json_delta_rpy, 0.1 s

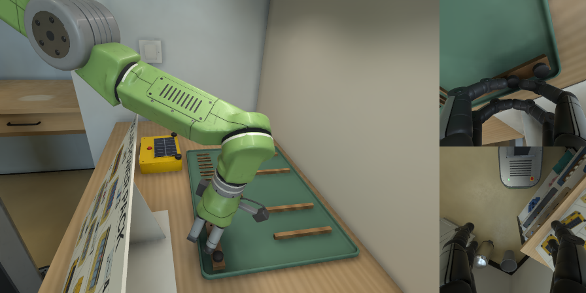R 378 -91 1058, 0 0 -100, 0 100 0, 126, tips 18 -74 147, 18 74 147, -18 74 147, -18 -74 147. L 499 421 825, -23 -10 -97, 40 -92 0, 16, tips 18 16 130, 18 -16 130, -18 -6 130, -18 6 130. Base. Camera 743 175 1237, -58 65 -49, 73 68 5

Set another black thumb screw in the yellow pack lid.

{"left": {"position": {"x": 0.0, "y": 0.0, "z": 3.1}, "grip": 0.01}}
